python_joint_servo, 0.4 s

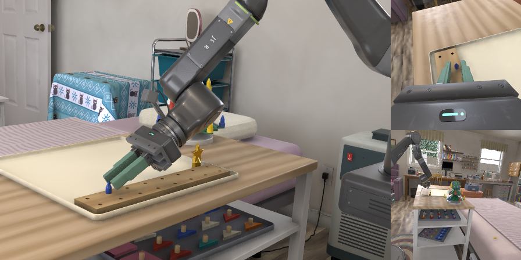R joints -45 55 86 110 32 45, 396 529 842, 12 82 -56, 99 -14 0, 22. Torso joints 447. Base. Camera -381 1074 1158, 70 -67 -22, -68 -73 6
arm.servo_j([-0.793, 0.961, 1.507, 1.918, 0.551, 0.781])
arm.gripper.move(0.022)
torso.move(0.447)
base.move(0.000, 0.000, 0.000)

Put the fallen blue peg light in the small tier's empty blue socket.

arm.servo_j([-0.937, 0.899, 1.406, 1.079, 0.396, 1.681])
